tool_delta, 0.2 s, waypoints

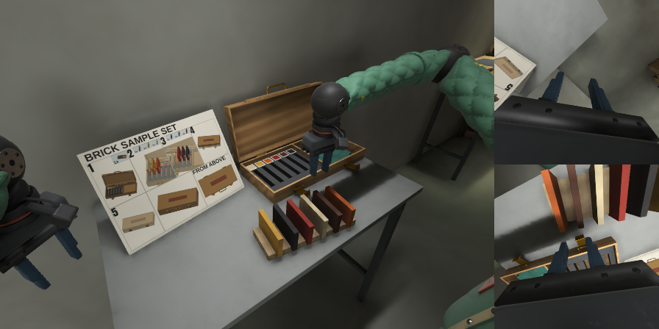R 192 426 586, 0 100 1, -90 0 -43, 33. L -340 364 248, 0 100 0, -38 0 -93, 48. Camera 577, -3 56 83, 100 5 0

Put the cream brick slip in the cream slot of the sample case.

R536537504500500502500 L500500500
